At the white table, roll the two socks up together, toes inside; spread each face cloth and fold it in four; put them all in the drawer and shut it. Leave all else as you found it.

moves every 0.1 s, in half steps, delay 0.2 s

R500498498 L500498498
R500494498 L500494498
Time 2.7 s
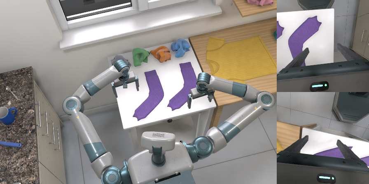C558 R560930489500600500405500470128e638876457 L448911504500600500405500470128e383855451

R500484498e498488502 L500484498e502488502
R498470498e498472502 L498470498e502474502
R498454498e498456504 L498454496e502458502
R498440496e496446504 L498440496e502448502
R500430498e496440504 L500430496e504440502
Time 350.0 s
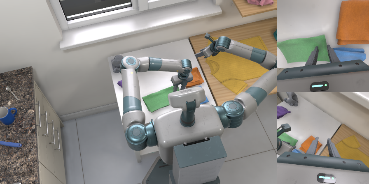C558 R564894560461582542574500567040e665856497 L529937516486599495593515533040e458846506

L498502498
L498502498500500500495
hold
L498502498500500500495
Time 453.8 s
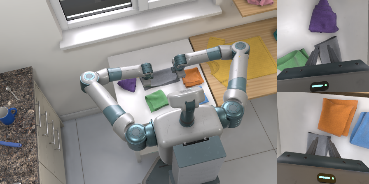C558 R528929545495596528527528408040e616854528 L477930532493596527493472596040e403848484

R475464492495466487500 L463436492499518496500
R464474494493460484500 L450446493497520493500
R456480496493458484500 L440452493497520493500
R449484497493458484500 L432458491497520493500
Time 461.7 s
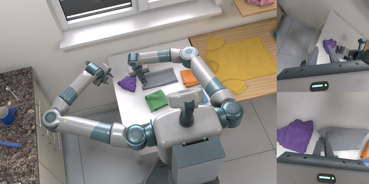C558 R474936540517599503597483516012e546856524 L422896521517591539564460566040e365840424

R530428505496498516500
R541426507496498518500
R551430510496500520500
R561442512495500521500
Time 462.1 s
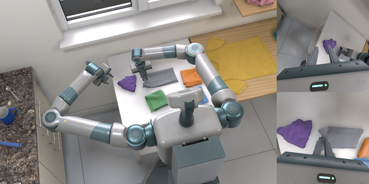C558 R477927540509600502598490518012e553852527 L422896521517591539564460566040e365840424

R571456514495500523500
R577472515494500525500
R582484517494500525500
R583492515494500525500
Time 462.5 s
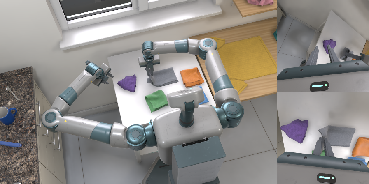C558 R486918542497600500598503518012e570848531 L422896521517591539564460566040e365840424

R585496515495500523500
R583502515495500523500
R582508517495500523500e623528483
R578522516494500525500
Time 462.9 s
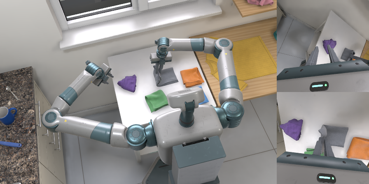C558 R499917545483599497597517517012e592851532 L422896521517591539564460566040e365840424

R573532514495500523500
R561538512495500521500
R549536509496500516500
R534528506497500512500
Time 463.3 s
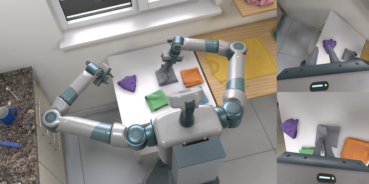C558 R512921548470595495594530517012e612856529 L422896521517591539564460566040e365840424

R522518503500500508500
R514510501
hold
hold
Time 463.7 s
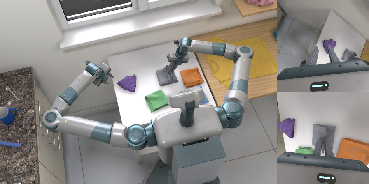C558 R517925549464593493591537516012e622861525 L422896521517591539564460566040e365840424

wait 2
R504500499500500502500
R506502499499500504500
R512506501498500510500
R516510502497500514500
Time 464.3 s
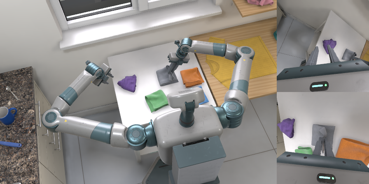C558 R518926549463593494591538517012e623862525 L422896521516591539564460566040e365840424

R522514503496500520500
R524516503496500526500
R522518503495500530500
R520518502495500532500
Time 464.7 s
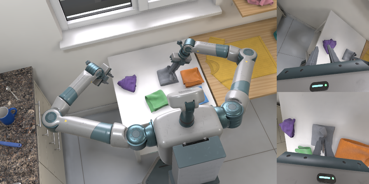C558 R520927550457590492589543516012e627865522 L422896521517591539564460566040e365840424

R512514501496500528500
R510512500495500523500
R504508501496500516500
R504506499497500512500
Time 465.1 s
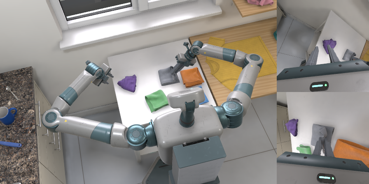C558 R523931550443582490580558515012e636872516 L422896521516591539564460566040e365840424

hold
hold
hold
hold
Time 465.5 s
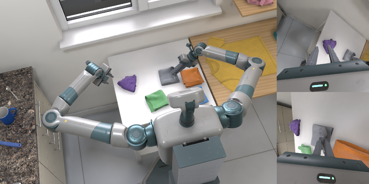C558 R523932550437577488576564514012e638875514 L422896521516591539564460566040e365840424

hold
R500498498
hold
R498498498
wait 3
R500498498500500500530
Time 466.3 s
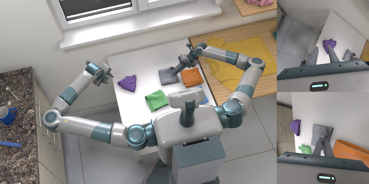C558 R523932550437577488575564514012e639875514 L422896521516591539564460566040e365840424

R502498498
hold
R502498498
hold
R504498499
